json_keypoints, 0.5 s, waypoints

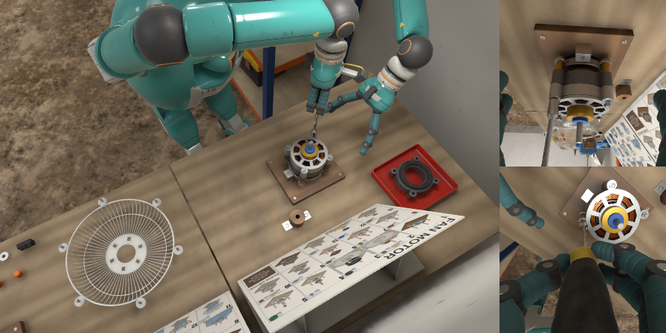R 469 45 245, 0 0 -100, 44 -90 0, 15, tips 0 -17 145, 12 15 146, -12 16 146. L 527 108 134, -13 -56 -82, 97 -24 1, 126, tips 0 75 146, 12 -74 147, -12 -74 147. Base. Camera 762 -419 930, -36 30 -88, 68 73 -3
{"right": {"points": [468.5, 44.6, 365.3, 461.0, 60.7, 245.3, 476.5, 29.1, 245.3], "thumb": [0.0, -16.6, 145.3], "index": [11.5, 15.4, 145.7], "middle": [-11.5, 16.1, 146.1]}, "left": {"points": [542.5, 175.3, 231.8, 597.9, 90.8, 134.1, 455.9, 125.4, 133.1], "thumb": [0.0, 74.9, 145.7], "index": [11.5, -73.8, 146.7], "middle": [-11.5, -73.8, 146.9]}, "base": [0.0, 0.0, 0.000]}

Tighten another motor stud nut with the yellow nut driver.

{"right": {"points": [468.2, 44.1, 374.1, 464.7, 54.5, 254.2, 471.9, 35.3, 254.1], "thumb": [0.0, 3.3, 136.4], "index": [11.5, -0.7, 138.7], "middle": [-11.5, 2.0, 140.2]}, "left": {"points": [542.4, 175.2, 231.8, 597.7, 90.7, 134.2, 455.8, 125.3, 133.1], "thumb": [0.0, 75.6, 145.8], "index": [11.5, -72.8, 146.4], "middle": [-11.5, -72.9, 146.5]}, "base": [0.0, -0.1, 0.000]}
